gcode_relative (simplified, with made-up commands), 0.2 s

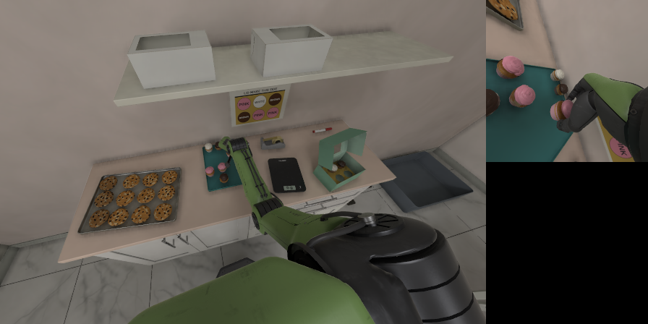R 664 -150 109, 26 -32 -91, 87 49 7, 25, tips 15 19 125, 15 75 125, 6 43 71, -10 40 63. Base. Camera 119 -25 765, 56 -20 -80, -34 -94 0

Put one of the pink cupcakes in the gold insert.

G91 G1 X-27.2 Y-36.5 Z17.2 A0.1 B-0.2 C-4.8 S9.7
